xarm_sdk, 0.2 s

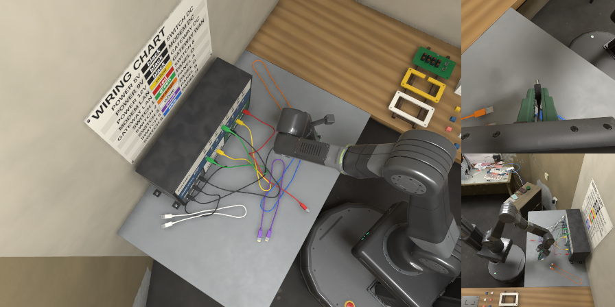R 528 -31 838, -26 -44 -86, -87 50 0, 9. Base. Camera 436 434 1878, 23 -20 -95, -68 -73 -1
arm.set_servo_cartesian([528.1, -31.1, 838.2, -180.0, -30.9, -120.1])
arm.set_gripper_position(72)
base.move(0.0, 0.0, 0.0)

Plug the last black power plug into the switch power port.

arm.set_servo_cartesian([528.8, 1.6, 879.7, -180.0, -30.9, -109.6])
arm.set_gripper_position(41)
